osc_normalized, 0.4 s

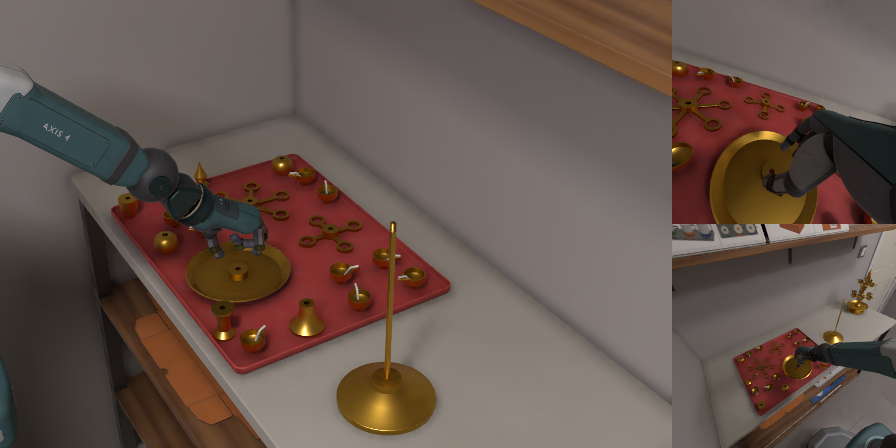R 536 -1 54, 14 28 -95, 90 -44 0, 27, tips 15 18 124, 15 76 125, 6 44 75. Base. Camera -29 -1129 930, 46 70 -55, 83 -55 0

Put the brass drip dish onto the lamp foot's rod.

[0.003, 0.001, -0.054, 0.000, 0.000, 0.000, 0.44, 0.000, 0.000, 0.000, 0.000, 0.000, 0.000, 0.000, 0.000, 0.000, 0.000, 0.000, 0.000]
